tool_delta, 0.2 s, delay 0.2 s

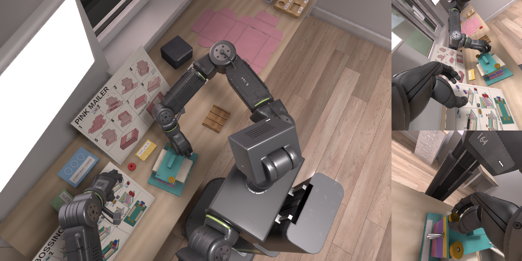R -21 1065 360, 4 100 -4, 61 -6 -79, 18, tips 13 26 104, 20 56 105, 5 57 105, -8 34 55, -18 33 49. L -228 855 160, 0 100 0, -17 0 -99, 40, tips 12 -13 104, 20 -66 105, 6 -66 105, -8 -34 55, -18 -33 50. Base. Camera 1178, 2 92 38, 100 -2 0

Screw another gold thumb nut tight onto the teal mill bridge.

R500500501500500500483t505535481i497482493m499481491r500500494l500501495 L500500500500500500499t500501500i500500500m500500500r500500500l500500500 B500500500
